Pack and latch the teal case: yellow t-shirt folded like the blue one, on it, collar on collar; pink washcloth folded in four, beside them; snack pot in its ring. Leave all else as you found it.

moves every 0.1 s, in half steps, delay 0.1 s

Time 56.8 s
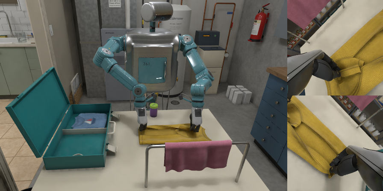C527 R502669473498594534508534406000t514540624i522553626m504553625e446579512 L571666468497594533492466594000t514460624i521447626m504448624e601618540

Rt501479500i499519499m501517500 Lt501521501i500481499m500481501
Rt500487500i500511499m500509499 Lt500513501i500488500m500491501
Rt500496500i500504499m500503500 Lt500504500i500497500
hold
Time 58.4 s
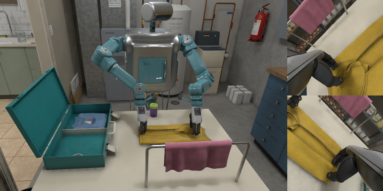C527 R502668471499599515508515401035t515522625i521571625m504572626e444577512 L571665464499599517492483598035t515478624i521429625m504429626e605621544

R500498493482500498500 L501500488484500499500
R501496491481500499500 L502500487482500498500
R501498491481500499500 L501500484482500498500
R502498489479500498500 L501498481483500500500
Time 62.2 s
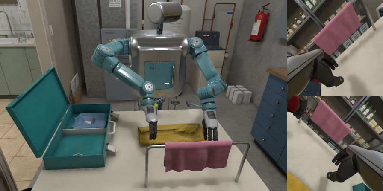C527 R513650433502598483509483402035t515522625i521571625m504572626e451571488 L577650424501599486492514599034t515478624i521429625m504429626e613619516

hold
hold
hold
hold
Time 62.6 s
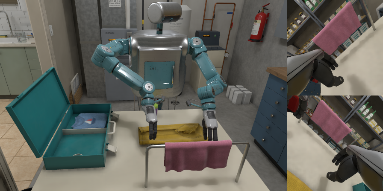C527 R513650433502598483509483402035t515522625i521571625m504572626e450571488 L577650424501599486492514599034t515478624i521429625m504429626e613619516

R502502501501500498500
R501504506505502496500
R499508512509504494500
R500512517513506492500
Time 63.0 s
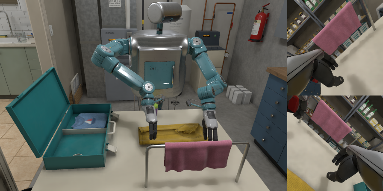C527 R514651434503599485507485401035t515522625i521571625m504572626e450571488 L577650424501599486492514599034t515478624i521429625m504429626e613619516

R503516524517508490500e497498501
R504518529522512486500e497496501
R505518535527514482500e494500501
R506516541531516480500e488498504
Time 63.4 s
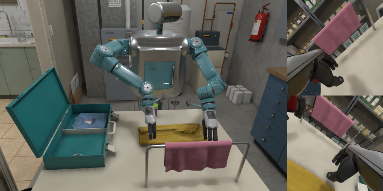C527 R515655441514599501498501400035t515522625i521571625m504572626e449571488 L577650424501599486492514599034t515478624i521429625m504429626e613619516

R512514547533518477500e488498504
R516512552535520473500e485500504
R519510554539524471500e485498504
R523504555543528469500e488500504
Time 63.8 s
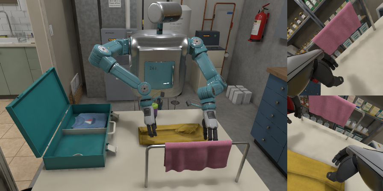C527 R518657451531593520487525404035t515522625i521571625m504572626e447571489 L577650424501599486492514599034t515478624i521429625m504429626e613618516

R528496555544532467500e485500504
R530488555548534465500e485502504
R533480551549536463500e481502506
R537470545550542462500e481500506
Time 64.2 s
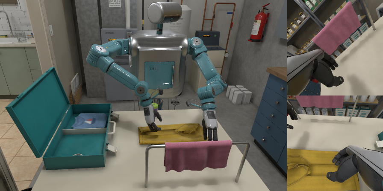C527 R525655464559571537476560423035t515522625i521571625m504572626e444571490 L577650424501599486492514599034t515478624i521429625m504429626e613619516

R537462538553546461500e481502506
R537456528553548461500e477502509
R535448516554552460500e480502508
R530446506556554461500e480502508
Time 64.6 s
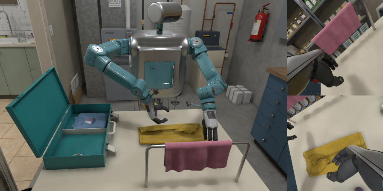C527 R534645471588536532478589461035t515522625i521571625m504572626e440571491 L577650424501599486492514599034t515478624i521429625m504429626e613619516

R523446494559558463500e476504510
R517446482561560464500e476506510
R508450471560562466500e479504510
R499456463560564468500e475504512
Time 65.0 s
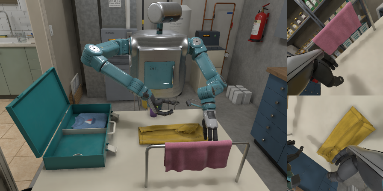C527 R540632467600503497498599510035t515522625i521571625m504572626e435571493 L577650424501599486492514599034t515478624i521429625m504429626e613619516

R489464456562564470500e478504511
R480476455562564472500e480504511
R471486454563564475500e480504511
R463498455563564478500
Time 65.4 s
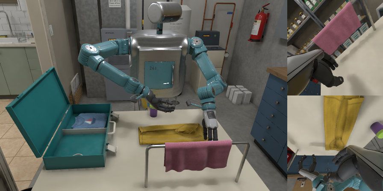C527 R535625455583496444536579549035t515522625i521571625m504572626e429571496 L577650424501599486492514599034t515478624i521429625m504429626e613618516

R457508461564562481500
R453516470565560484500
R450524481563558485500e482502512
R449532489563556490500e482504512
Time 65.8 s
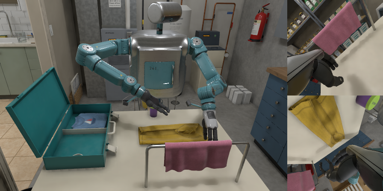C527 R524629447551522417569547555035t515522625i521571625m504572626e425572498 L577650424501599486492514599034t515478624i521429625m504429626e613618516

R448536501562554491500
R452538511562550491500
R456536521561546493500e486496510
R461534529559542495500e485504511
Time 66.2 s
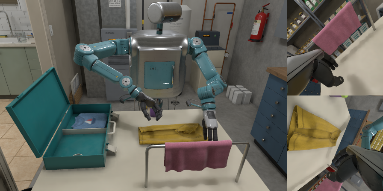C527 R512638449522558422590520540035t515522625i521571625m504572626e422572501 L577650424501599486492514599034t515478624i521429625m504429626e613619516

R465534537557538495500e485504511
R469530542554536496500e489500509
R474526545550532498500e490498508
R478520546546528497500e489500509
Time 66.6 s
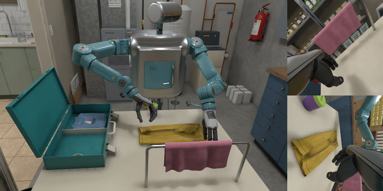C527 R505645457507582444598506521035t515522625i521571625m504572626e419573503 L577650424501599486492514599034t515478624i521429625m504429626e613618516

R482514544543524498500e489502509
R488510543540520498500e494498505
R492508540534518499500
R492504536530516499500
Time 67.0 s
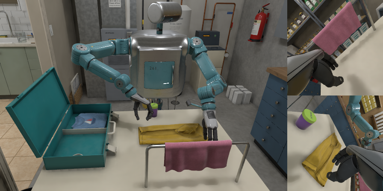C527 R502648468501596471600500505035t515522625i521571625m504572626e417573504 L577650424501599486492514599034t515478624i521429625m504429626e613618516

R493502532526512498500
R495502525522508500500
R498502518516506501500
R499500512510504500500
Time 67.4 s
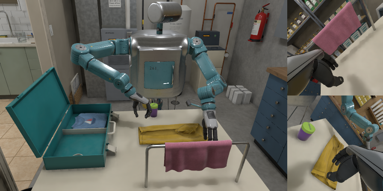C527 R500649475499599488600500496035t515522625i521571625m504572626e416573506 L577650424501599486492514599034t515478624i521429625m504429626e613618516

R500500507506502499500
hold
R500500500
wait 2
R500502500t500497500i500503500m500503500 L492500502500506500500t500503500i500497500m500497500
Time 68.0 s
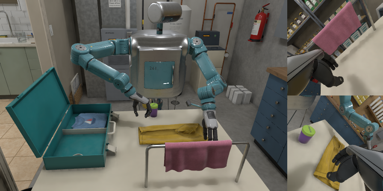C527 R500649476500600492600500495035t515522625i521571625m504572626e416573506 L577650424501599486492514599034t515478624i521429625m504429626e613618516

R500506500 L484500506501512498500
R501508498 L478500507501516498500
R503508499 L476500507501518498500
R502508501 L473500508502520497500
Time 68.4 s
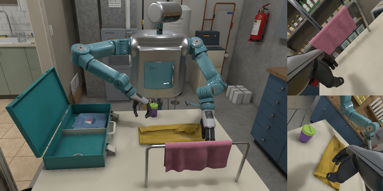C527 R500650476500600492600500495040t515520625i521574625m504574626e416574506 L574650425501599486499514599040t515481624i521426625m504426626e613618516

R500508500 L472500510504520498500
R500508500 L468500512504522498500
R503510499 L465502512504524498500
R503510499 L463502511501524498500
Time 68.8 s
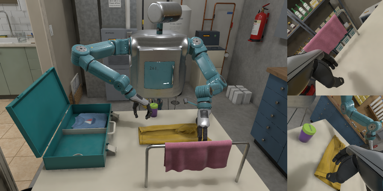C527 R500652476500600491600500495040t515519625i521574625m504575626e417575505 L568650427501599488514512598040t515481624i521426625m504426626e612618516

R502512501 L460502512501526498500
R502512501500498500500 L459502513504528498500
R502512501 L457502514504528498500
R503512499 L455502516504528498500
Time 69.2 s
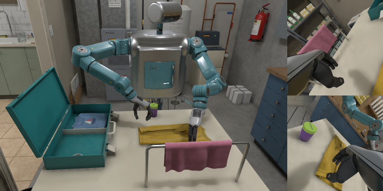C527 R501654476500600492600500496040t515519625i521574625m504575626e417576504 L559651430501599490533509594040t515481624i521426625m504426626e611617514

R503512499 L453502516502528497500
R503512499 L453502516502528497500
R503512499 L452502518505530496500
R502512501 L450502517505530496500
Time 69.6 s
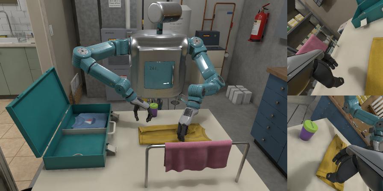C527 R502657476500600491600500496040t515519625i521574625m504575626e418577504 L549651433501600492552507585040t515481624i521426625m504426626e607616512

R502512501502498501500 L450504517502530497500
R503514499 L449504518504530498500
R503512499 L449504518504530498500
R502512501 L447504517504530498500
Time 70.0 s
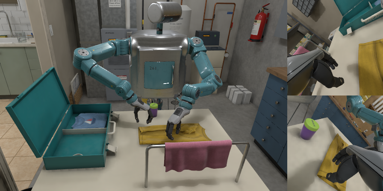C527 R502659476499600492600500497040t515519625i521574625m504575626e419579503 L539652437502600494570503571040t515481624i521426625m504426626e602614510

R502512501 L446506519502530497500
R503512499e506502495 L445508520501528498500
R503512499e506500495 L444510522500528500500
R503510499 L442512521500528500500
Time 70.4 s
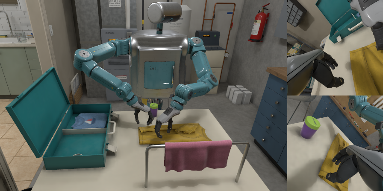C527 R502662476499600492600501497040t515519625i521574625m504575626e420580502 L527653441503600495584500554040t515481624i521426625m504426626e594613507

R502510501501498498500 L439516522498526499500
R502512501 L444520522497524501500
R503510499 L450522519499524502500e467488495
R503510499 L461524515500524500500e472480491
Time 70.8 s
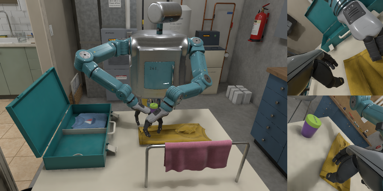C527 R503665476500600493600500498040t515519625i521574625m504575626e421581502 L514657446502600494593500536040t515481624i521426625m504426626e586612507

R501510498 L469522510498520499500e477482491
R500508500 L479526510500516500500e482490495
R502506501 L487528505500512500500e484490499
R502506501 L492532504500508500500e487494498
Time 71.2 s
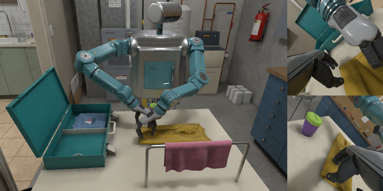C527 R503667476500600493600500498040t515519625i521574625m504575626e422582501 L507662448502600493598500521040t515481624i521426625m504426626e580609505

R500508500 L495532504e488496499
R500512500 L497528501500502500500e492498502
R500516500 L500520500e493500500
R500518500 L500516500e496500502
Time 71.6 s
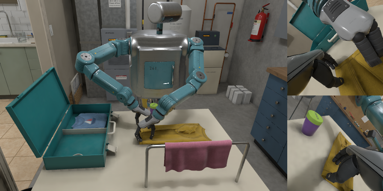C527 R504668476500600493600500498040t515519625i521574625m504575626e423583501 L506668449502600493598500518040t515481624i521426625m504426626e578608505

R501514498 L500514500e497498501
R500512500 L500512500e497498501
R500510500 L500510500e497498501
R500506500 Le497498501
